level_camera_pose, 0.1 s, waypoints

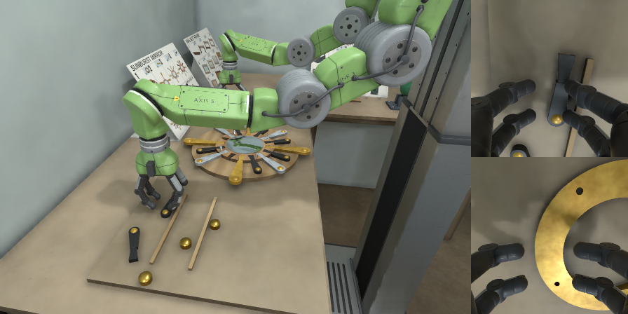R -23 452 1194, 0 100 0, 99 0 14, 45, tips 19 -31 131, 18 30 131, -18 31 130, -18 -31 130. L -177 459 551, 0 100 0, 100 0 -8, 29, tips 19 23 146, 18 -23 147, -18 -23 146, -18 23 146. Base. Camera 1304, 0 52 85, 100 0 0
R494613548500600500599500514045t500500500i500500500m500500500r500500500 L456615388500600500600500492029t500500500i500500500m500500500r500500500 B500500500

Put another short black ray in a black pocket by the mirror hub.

R494613549500600500599500513046i500500501m500500501r500500501 L454615388500600500600500491029t500499500r500499500 B500499500
